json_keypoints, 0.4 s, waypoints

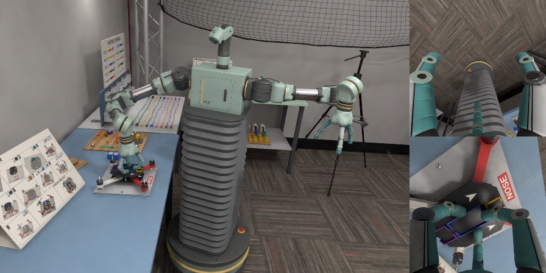R 426 -288 60, -6 9 -99, 64 76 3, 35, tips 0 -31 132, 13 7 132, -25 15 132. L 204 579 304, 0 0 -100, 99 15 0, 142, tips 0 82 147, 71 -41 147, -71 -41 147. Base. Camera 1484 421 810, -87 -29 -41, -34 94 6
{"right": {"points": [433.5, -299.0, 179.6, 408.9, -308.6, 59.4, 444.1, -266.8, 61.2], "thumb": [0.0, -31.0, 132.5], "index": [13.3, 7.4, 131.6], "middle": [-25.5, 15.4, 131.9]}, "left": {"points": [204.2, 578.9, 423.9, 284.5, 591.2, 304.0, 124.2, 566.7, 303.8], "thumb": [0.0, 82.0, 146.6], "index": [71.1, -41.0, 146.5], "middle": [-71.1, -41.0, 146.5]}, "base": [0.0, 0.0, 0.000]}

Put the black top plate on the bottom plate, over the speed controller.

{"right": {"points": [433.5, -298.2, 172.0, 413.8, -302.0, 52.0, 439.1, -271.9, 53.4], "thumb": [0.0, -27.4, 130.8], "index": [13.2, 8.5, 131.9], "middle": [-20.3, 8.5, 128.0]}, "left": {"points": [204.3, 578.9, 423.9, 284.6, 591.2, 304.0, 124.3, 566.7, 303.9]}, "base": [0.0, -0.1, 0.000]}
